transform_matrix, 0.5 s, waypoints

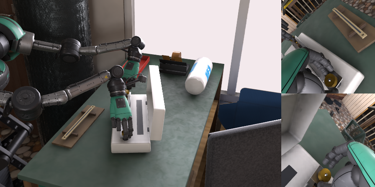R 652 -94 88, -1 0 -100, 37 -93 0, 35, tips 15 22 125, 24 72 126, 7 72 126, -10 40 66, -22 39 60. L 598 215 87, -1 -1 -100, 25 97 -1, 35, tips 15 -22 124, 24 -72 126, 6 -72 126, -10 -40 66, -21 -39 59. Base. Camera 854 -1092 847, -12 85 -50, 99 14 -1
right matrix: 0.928 0.372 -0.009 0.652 0.372 -0.928 -0.003 -0.094 -0.009 0.000 -1.000 0.088; gripper: 0.035; thumb: 0.015 0.022 0.125; index: 0.024 0.072 0.126; middle: 0.007 0.072 0.126; ring: -0.010 0.040 0.066; little: -0.022 0.039 0.060
left matrix: -0.969 0.247 -0.013 0.598 0.247 0.969 -0.007 0.215 0.010 -0.010 -1.000 0.087; gripper: 0.035; thumb: 0.015 -0.022 0.124; index: 0.024 -0.072 0.126; middle: 0.006 -0.072 0.126; ring: -0.010 -0.040 0.066; little: -0.021 -0.039 0.059
base: 0.000 0.000 0.000

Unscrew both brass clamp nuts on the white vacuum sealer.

right matrix: 0.928 0.373 -0.012 0.652 0.373 -0.928 -0.003 -0.094 -0.012 -0.001 -1.000 0.086; thumb: 0.015 0.021 0.125; little: -0.021 0.039 0.059
left matrix: -0.970 0.244 -0.013 0.599 0.244 0.970 -0.007 0.215 0.011 -0.010 -1.000 0.085; thumb: 0.014 -0.021 0.124; little: -0.021 -0.040 0.059
